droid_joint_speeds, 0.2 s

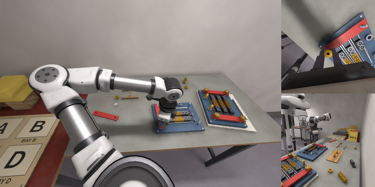R joints -41 108 85 140 75 80 -159, 506 -161 73, 1 0 -100, 87 -49 1, 25. Torso joints 608. Base. Camera 250 -12 552, 70 -11 -71, -15 -99 0

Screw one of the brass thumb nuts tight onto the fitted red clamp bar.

[0.02, -0.03, 0.11, 0.03, 0.10, -0.06, -0.03, 0.86, 0.000, 0.000, 0.000, 0.00]
